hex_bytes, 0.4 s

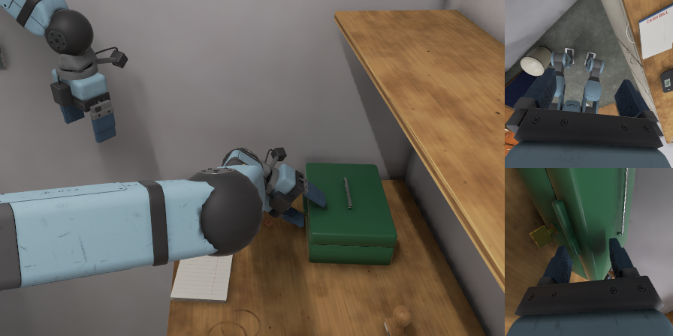R 122 644 773, 82 57 -4, 57 -82 -3, 60. L -305 448 784, 0 100 0, 75 0 -66, 94. Camera 719, 0 57 82, 100 -1 0

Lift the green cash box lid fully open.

7F881D8148008008005C78007FF800800800800000
